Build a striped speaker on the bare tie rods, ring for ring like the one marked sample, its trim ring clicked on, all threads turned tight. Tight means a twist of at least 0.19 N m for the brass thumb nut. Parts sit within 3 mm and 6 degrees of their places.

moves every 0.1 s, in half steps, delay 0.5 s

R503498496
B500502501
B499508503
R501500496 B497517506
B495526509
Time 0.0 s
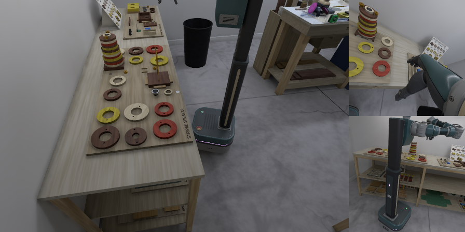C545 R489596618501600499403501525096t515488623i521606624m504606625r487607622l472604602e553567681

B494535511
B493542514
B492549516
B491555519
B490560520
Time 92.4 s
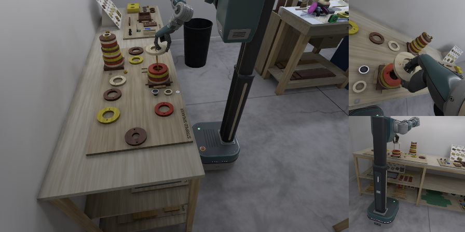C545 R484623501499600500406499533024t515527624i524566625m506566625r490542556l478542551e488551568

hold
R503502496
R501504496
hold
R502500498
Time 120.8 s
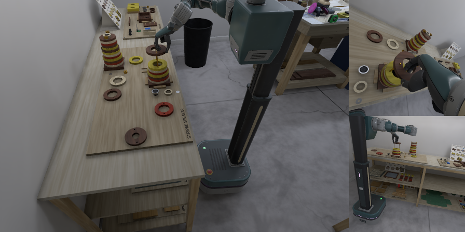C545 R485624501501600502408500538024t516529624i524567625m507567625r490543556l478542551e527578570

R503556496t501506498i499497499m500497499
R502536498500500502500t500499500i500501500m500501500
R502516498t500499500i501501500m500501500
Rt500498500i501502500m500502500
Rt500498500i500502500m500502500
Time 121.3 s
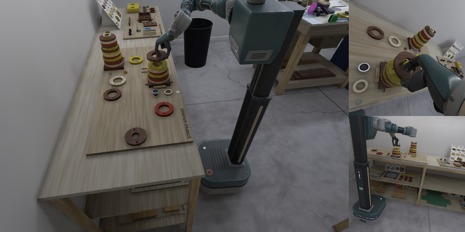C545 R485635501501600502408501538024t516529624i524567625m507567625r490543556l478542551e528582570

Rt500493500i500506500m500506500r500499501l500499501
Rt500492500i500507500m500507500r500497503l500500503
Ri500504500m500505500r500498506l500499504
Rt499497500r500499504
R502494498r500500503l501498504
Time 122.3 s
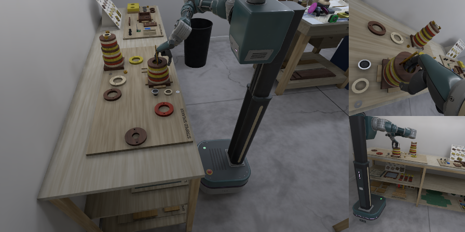C545 R485643501501600502408500538043t516518624i524576625m507576625r490540561l478541555e528585570

R486404524500498498500t501516497i499492499m499492498r499500500l500500499e524456518
R466436556500492498500t500501500i500499500m500499500r500500501l501500500
R445468587500488500500t501512498i500493499m500493499r500500499l500500499
R434492606500486500500t500494501i500502500m500502501r500500501l500500501
R432506607500484502500i500502501
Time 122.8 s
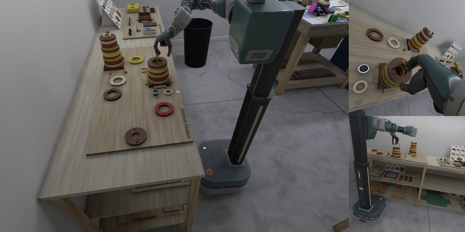C545 R485626501500600501408500538042t515518624i524575625m507576625r490540564l479539559e528579570

R435524602500484502500m500503501
R437542598500484502500
R442562591500486502500
R447578585500486502500t500499501
R450592578500486502500
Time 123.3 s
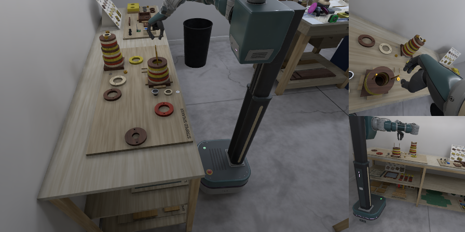C545 R474612518501600501405501531024t516529623i523568625m506569624r490540565l479539559e542573578

R455598572500486502500
R456602568500486502500
R458602569502486500500
R458602565502486500500e462520486
R463598559500486502500
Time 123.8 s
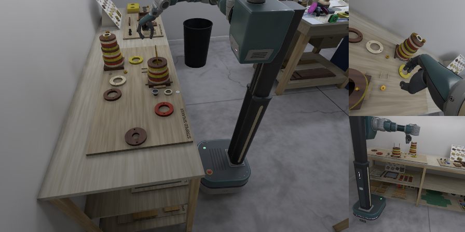C545 R457624543501600500402501517035t515522624i523572626m506572625r490540566l478539560e552575581

R474582543
R489568523502496502500
R497540506
hold
R505502497500500500500
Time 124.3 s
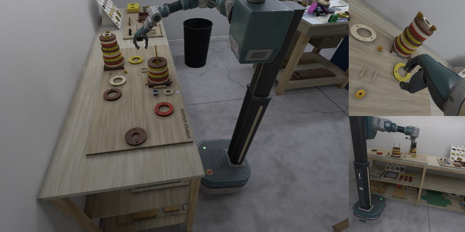C545 R445650562501600500400501505036t515521625i523572626m506572625r490540566l478539560e546581579

hold
hold
R503516496
R503532496
R505534497
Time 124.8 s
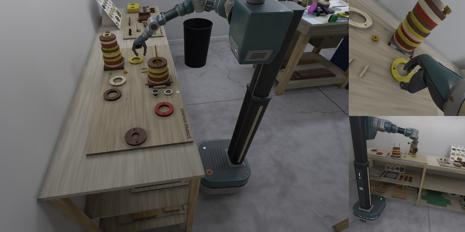C545 R441663569500600500400500500036t515521625i523572626m506572625r490540566l478539560e541585577

R503528496t500504500i500496500m500497500
R503524496t500510500i500493500m500491500
R503524496t500506500m500490500
R505514497t500506500i500493500m500495500
R503504496t500501499i500498499m500499499
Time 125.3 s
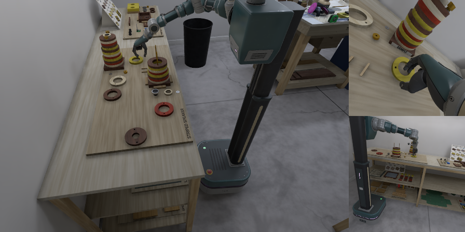C545 R441667569500600500400500500036t515521625i523572626m506572625r490540566l478539560e540586576

Rt501514496i499493498m500495497r500500499l501500499
Rt502524491i499489496m499489495r500500497l501500497
Rt504533486i498484494m499485493
Rt504534484i498482493m499484492r500500497
Rt504534484m499484492r500500497l500500498
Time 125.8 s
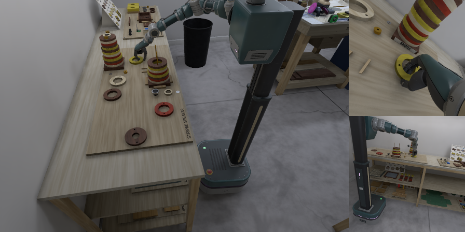C545 R441673569500600500400500500021t515528625i523565626m506564626r490540566l478539560e539589575

Rm499483493l501500498
Rt503531486i497483494m499484493r500500497l501501498
R505496497t503530487i497484494m499485494r500501497l500501498
Rt503528489i497485495m499486494l500500498
Rt503526490i498486496m499487495r500501497l500500498
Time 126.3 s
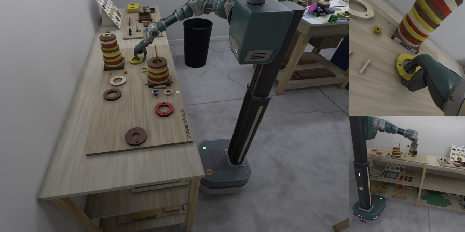C545 R441674569500600500400500500016t516532624i524563625m507563624r490540562l479539557e538589575

R503498496t503524491i499487496m499488495l500501498
Rt502523491r500501498l500501498
R503480496t502521493i499489496m499490496
R505446495t502520493r499502499l500501499
R513414484500502500500i498490496
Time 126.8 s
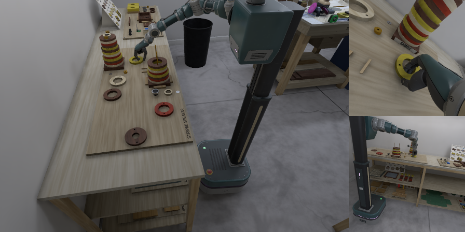C545 R441674569500600500400500500016t515532624i523563625m507563625r490541558l479540553e539589575

R523396465500506500500i498490497
R534390446500510500500t502522492i498489496
R542390435500512500500t503525491i498487496m499488495
R547392430500514500500t503526490i498486495m499487494
R547394426500514498500
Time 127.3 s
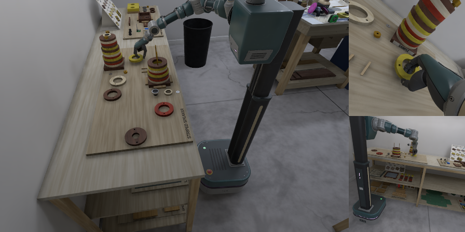C545 R441667569500600500400500500017t515531624i524563625m506563625r490542556l478542551e540587576

R548394424500514498500
R550396422500514500500e504478503
R555406417500514500500
R560422408500514498500
R564442396500514498500
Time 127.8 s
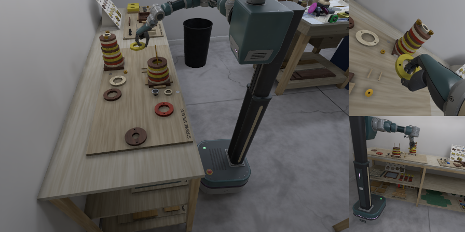C545 R451639554499600500401499511016t515532624i523563625m505563625r490543556l478542551e551579581

R567462389500514498500
R571480385500514498500
R572494383500514498500
R563506398500512500500
R548520424498508498500e440494469
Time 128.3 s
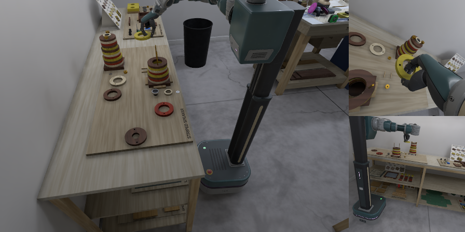C545 R464615532499600500403499523016t515532624i522563625m505563625r490543556l478542551e551574581

R531526454498504498500t502526490e466494481
R515520480
R507514493
R503506496
hold
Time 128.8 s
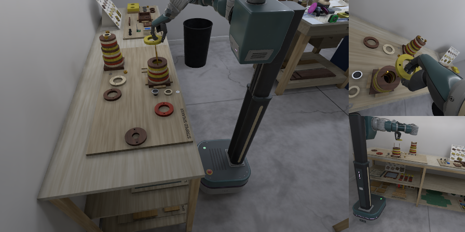C545 R481612505499600500406499535016t515532624i522563625m505563625r490543556l478542551e534575574

hold
hold
hold
Rt501525490i499486495
R502500500
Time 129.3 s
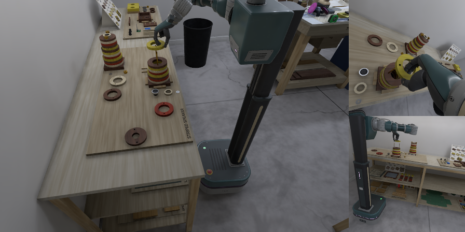C545 R484617501500600500407500536016t515532624i522563625m505563625r490543556l478542551e529574571

hold
hold
hold
R503508496502502500500
R503518494504502503500
R501520494
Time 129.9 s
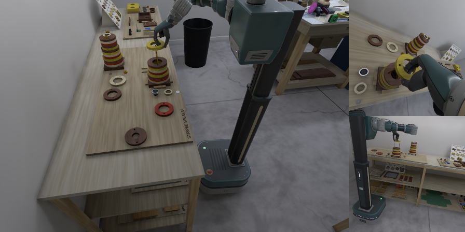C545 R484617501500600500407500536016t514532624i523563625m505563625r490543556l478542551e529574571

R503516496
R502508498500502500500
hold
hold
hold
R503504496
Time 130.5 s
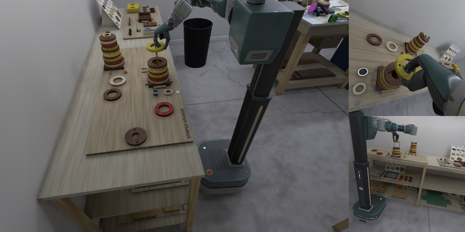C545 R483620501499600501407499537016t514532624i523563625m505563625r490543556l478542551e528576571

R505508497
R505508497
R502506498
R501504496
hold
hold
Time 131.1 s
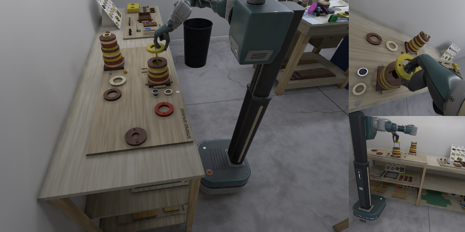C545 R483621501499600501407499538016t514532624i523563625m505563625r490543556l478542551e528577570

R502500500
R504500501
Rt503525490
R505498497
R505500495
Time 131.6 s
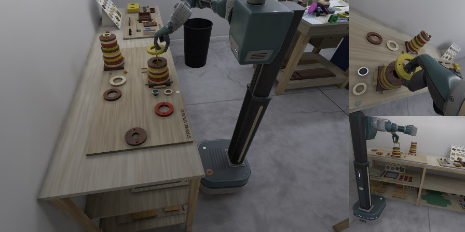C545 R483623501499600501407499538016t514532624i523563625m505563625r490543556l478542551e528577570

R503502496
R502504498
R502502498
hold
hold
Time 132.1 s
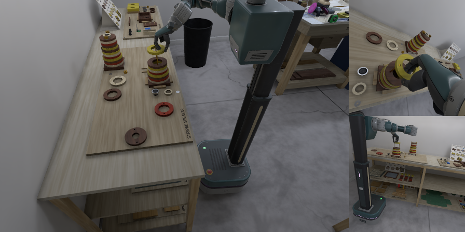C545 R484623501499600501407499538016t514532624i523563625m505563625r490543556l478542551e528577571

R503526496
R503554496
R502564498
R502558498t502519494i499489497m500490496e507518505
R502544498t501507498i500496499m500497499
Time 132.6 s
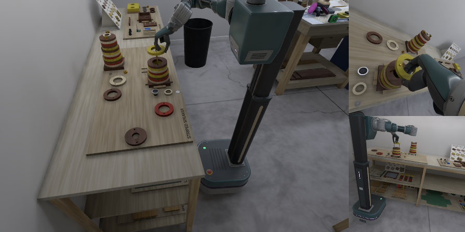C545 R484624501499600501407499538016t514532624i523563625m505563625r490543556l478542551e528578570

R502528498t500499500i500501500m500501500
R502514498t500499500i500502500m500501500
Rt500499500i500502500m500502500
Rt500498500i500502500m500502500
Rt500494500i500505500m500506500r500499501l500499501
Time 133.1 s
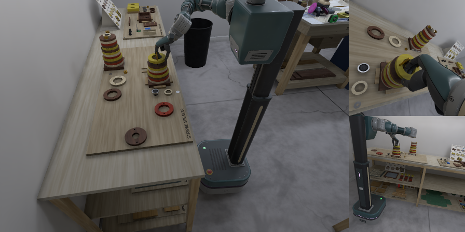C545 R484637501499600501407499538017t515531624i523563625m506563625r490543556l478542551e529583570

Rt500492500i500506500m500507500r500499502
Rr500498506l501498505
R503498496i500503500r500499504l501499503
R503492496t501499500l501499506
R503464496r500498503
R502432498r500498503l500499504
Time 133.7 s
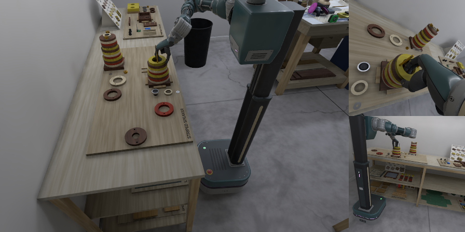C545 R484640501499600501407499538025t514527624i523567625m506567625r490543556l478542551e529584570

R502408498r500499503l500500502
R497398495r500501503e496452501
R474404484500498500500t500501500m501499500r500501501l501500501
R446420468r500501501
R414454451500498498500r500500501
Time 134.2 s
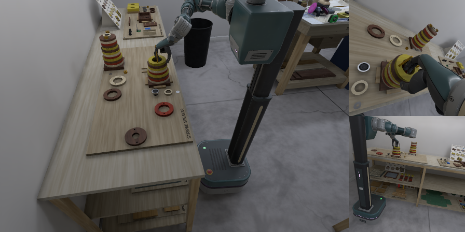C545 R484637501499600501407499538036t515521624i523572625m506572625r490540561l479540557e529583570

R394486440500496500500
R388516439500496500500
R391534442500496500500e441510435
R399556445500496502500
R407572448499496504500
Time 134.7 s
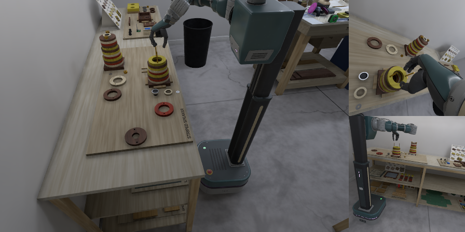C545 R478614498499600501407499537036t515521624i523572625m506572625r490540565l479539560e523573567

R418592454500496502500
R423602458500496502500
R429606461e474548442
R431606462500496502500e477544438
R433604462
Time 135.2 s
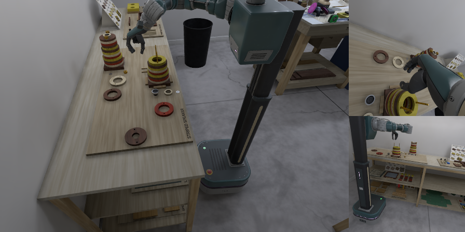C545 R449618483501600501406500534035t515522624i523572625m507572625r490540566l479539560e506575550

R438604467500496502500
R459590478
R480572487
R495540495499500504500
R502514498
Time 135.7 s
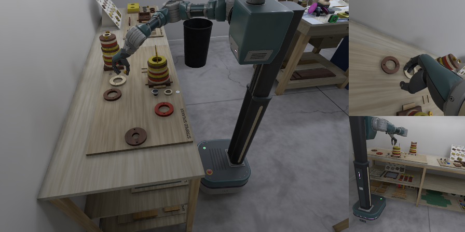C545 R428643472501600500405501531035t515522624i523572625m507572625r490540566l479539560e498586533

hold
hold
Re497494495
R502500498e491474495
Re489460494
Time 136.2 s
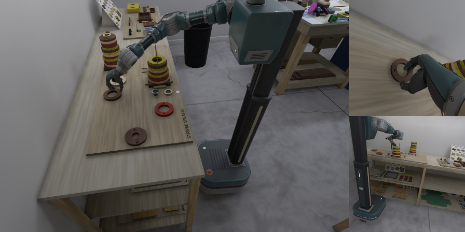C545 R418664467501600500404501529035t515522624i523572625m507572625r490540566l479539560e496597521

Re487456490
R502498498e488456486
Re488456484
R502498500e490458484
Re491460480
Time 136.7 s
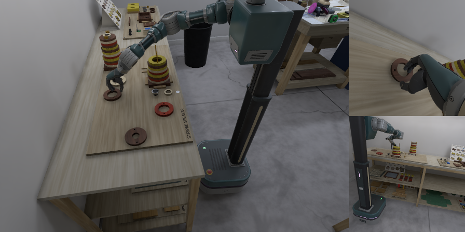C545 R418664467500600500404500529035t515522624i523572625m507572625r490540566l479539560e496595521

hold
hold
hold
hold
R502516498
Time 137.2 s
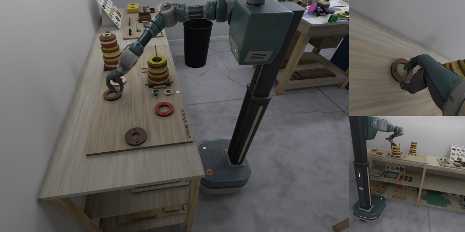C545 R418664467500600500404500529035t515522624i523572625m507572625r490540566l479539560e493583518

R504532499500498500500
R505536497e500522488
R504530499t500502500i500497500m500497500e498516486
R502524498t500508500i500492500m500492500
R502524498t500503500i500496500m500498500
R503514496t500510498i500495499m499496499r500501499l500500498
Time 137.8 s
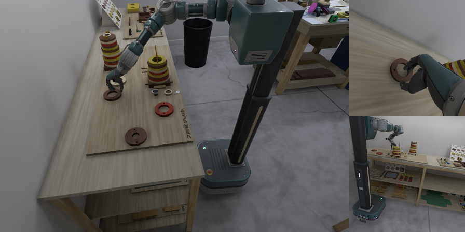C545 R418665467500600500404500529035t515522624i523572625m507572625r490540566l479539560e492580517

R502504498t499500500i500498500m500498500r500501500l500500499
Rt500502500i500496500m500495500
Rt500496501r500500501l500500501
Rt501504499m500498499
Rt502519494i499492497m499492496r500500498l500500498
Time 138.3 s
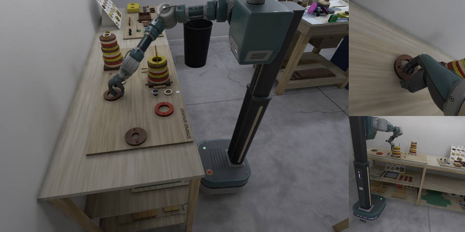C545 R419674467500600500404500528025t515527624i523566625m507566625r490540566l479539560e492585514

R502494498t504533487i498486494m499486493r500500497l501500497
R504468499t504534485i498483493m499484492
R506434501t504534485i498482493m499483492r500500497l501501497
R521408509502502500500m499482492r500500497e503442535
R538398518502504500500l500500498
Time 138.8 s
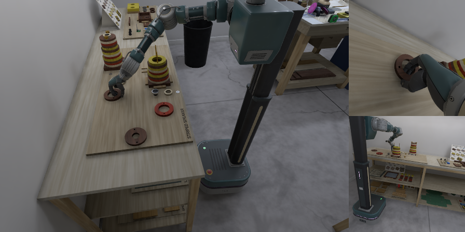C545 R419674467500600500404500528021t515527624i523563625m507563625r490540566l479539560e492585514

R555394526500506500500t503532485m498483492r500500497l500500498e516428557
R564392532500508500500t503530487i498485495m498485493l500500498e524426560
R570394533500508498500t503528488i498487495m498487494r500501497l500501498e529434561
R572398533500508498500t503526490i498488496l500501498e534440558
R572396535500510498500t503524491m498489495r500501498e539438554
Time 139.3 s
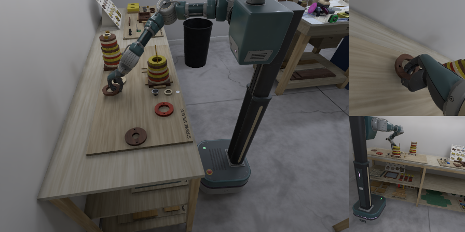C545 R420663468500600500404500529015t516532623i524562625m507562624r490540562l479540555e492578519

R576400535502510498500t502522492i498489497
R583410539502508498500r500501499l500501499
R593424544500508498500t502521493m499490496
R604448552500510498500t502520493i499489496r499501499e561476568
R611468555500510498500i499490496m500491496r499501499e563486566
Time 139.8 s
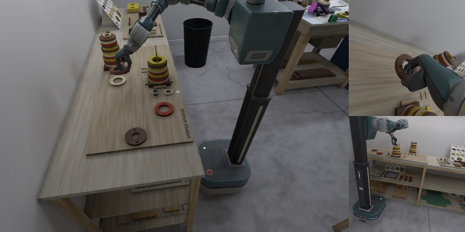C545 R436635476499600499406499535016t515531624i523562625m507562624r490541558l478541552e499559535

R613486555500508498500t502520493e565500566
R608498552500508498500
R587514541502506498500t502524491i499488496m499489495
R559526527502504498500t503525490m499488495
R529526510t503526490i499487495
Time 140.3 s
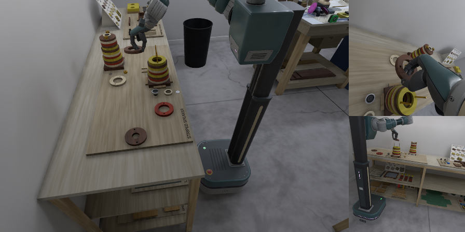C545 R458614487499600499409499542016t515531624i523562625m506562624r490542557l478542551e513548552

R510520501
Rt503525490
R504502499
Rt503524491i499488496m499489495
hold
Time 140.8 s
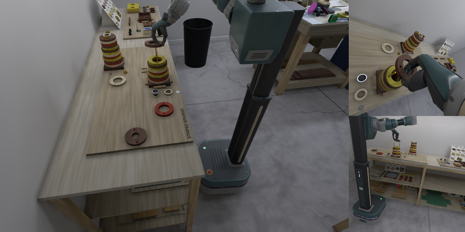C545 R482614500499600500412499548016t515531624i523562625m507562624r490543556l478542551e526551565

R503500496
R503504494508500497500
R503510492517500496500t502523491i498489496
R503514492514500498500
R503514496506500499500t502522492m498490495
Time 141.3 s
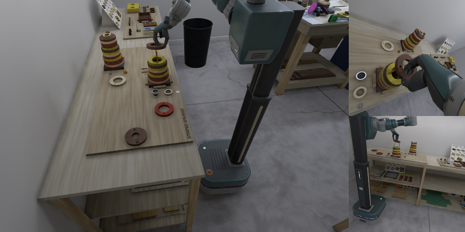C545 R483617500500600500412500548016t515531624i523562625m507562625r490543556l478542551e526552566

R504510501
hold
Rt504524491i499488496m499488495
R503498496
R503496496t504526490
